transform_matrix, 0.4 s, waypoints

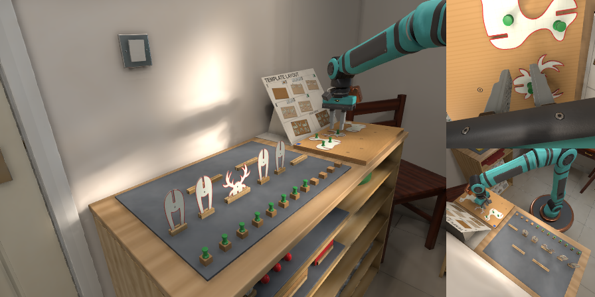R 713 -281 67, 0 0 -100, 94 35 0, 26. Base. Camera 47 573 377, 83 -43 -35, -48 -88 -6
matrix: -0.351 0.936 -0.004 0.713 0.936 0.351 0.001 -0.281 0.002 -0.003 -1.000 0.067; gripper: 0.026
base: 0.000 0.000 0.000

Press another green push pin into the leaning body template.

matrix: -0.351 0.936 -0.005 0.628 0.936 0.351 0.004 -0.130 0.005 -0.003 -1.000 0.068
